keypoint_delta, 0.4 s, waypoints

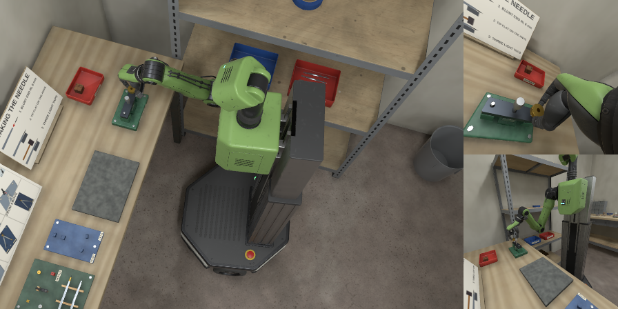R -251 1673 890, 0 100 0, -85 0 53, 14, tips 15 24 124, 15 62 126, 6 44 63, -10 43 55. Base. Camera 1774, 6 93 36, 100 -7 0

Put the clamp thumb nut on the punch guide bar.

R500510502488500506511500491t502514497i502486496m500500500r500500500 B500500500
